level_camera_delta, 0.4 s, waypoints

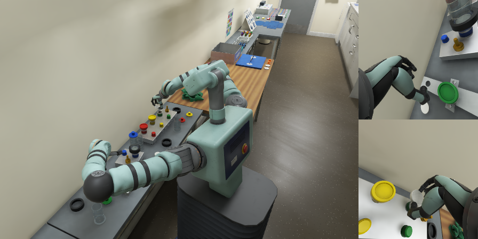R -127 840 1384, 0 100 1, -73 -1 69, 19, tips 14 17 91, 14 60 92, 5 38 53. L -348 851 871, 0 100 0, 52 0 -86, 30, tips 13 -10 92, 13 -68 91, 5 -37 62. Base. Camera 1764, 1 56 83, 100 -2 0

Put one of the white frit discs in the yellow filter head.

R473508442499481500485t500504499i501495499m500500500 L499500500500500500499t500500500i500500500m500500500 B500500500
